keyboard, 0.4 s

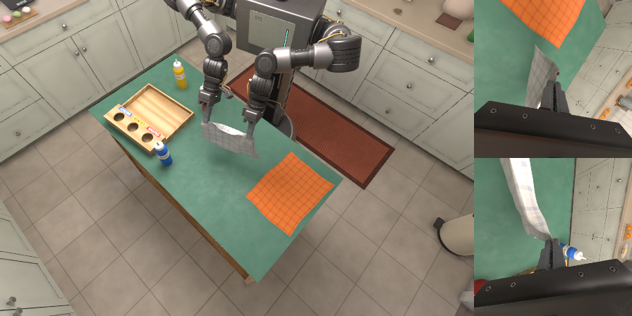R -119 856 621, -21 81 -55, -35 -59 -73, 3. L 54 854 545, -18 87 -46, -36 -50 -79, 3. Base. Camera 1093, 1 89 46, 100 -1 0

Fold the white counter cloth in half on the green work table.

R> x3 L> z3
